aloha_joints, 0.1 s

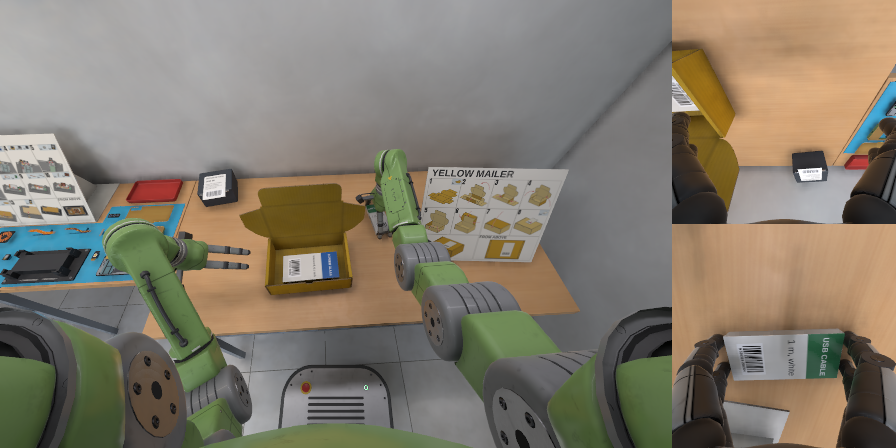R joints -5 44 -4 58 139 120 131, 639 -152 13, 0 0 -100, 97 23 0, 126, tips 19 -73 146, 18 71 147, -18 74 146, -18 -74 146. L joints 31 -30 54 105 68 -143 -58, 409 338 137, 36 0 -93, 0 100 0, 126, tips 19 101 127, 18 -101 129, -18 -103 128, -18 103 128. Torso joints 685. Base. Head 0 55. Camera 105 1 741, 57 0 -82, 0 -100 0
[0.534, -0.531, 0.951, 1.836, 1.184, -2.502, -1.020, 1.00, 0.019, 0.101, 0.127, 0.018, -0.101, 0.129, -0.018, -0.103, 0.128, -0.018, 0.103, 0.128, -0.081, 0.766, -0.077, 1.008, 2.431, 2.092, 2.281, 1.00, 0.019, -0.073, 0.146, 0.018, 0.071, 0.147, -0.018, 0.074, 0.146, -0.018, -0.074, 0.146, 0.685, 0.000, 0.000, 0.000, -0.001, 0.960]

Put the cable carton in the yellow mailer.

[0.534, -0.530, 0.951, 1.835, 1.184, -2.502, -1.020, 1.00, 0.019, 0.101, 0.127, 0.018, -0.102, 0.128, -0.018, -0.102, 0.128, -0.018, 0.102, 0.128, -0.081, 0.767, -0.078, 1.006, 2.431, 2.090, 2.282, 0.96, 0.019, -0.070, 0.146, 0.018, 0.066, 0.147, -0.018, 0.070, 0.147, -0.018, -0.070, 0.147, 0.685, 0.000, 0.000, 0.000, 0.000, 0.960]
